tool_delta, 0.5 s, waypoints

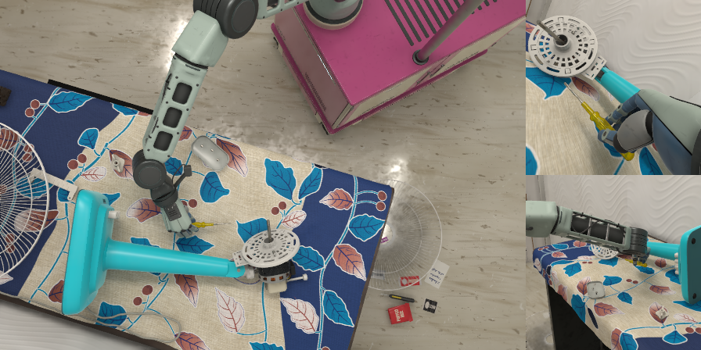R -196 1295 -10, 19 95 -24, 33 -29 -90, 8, tips 18 32 104, 19 54 108, 3 50 106, -11 47 102, -15 30 83. Camera 1352, 0 100 9, 100 0 0

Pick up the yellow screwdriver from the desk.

R488517541511503503492t497529485i499485496m501490496r501496499l500500500
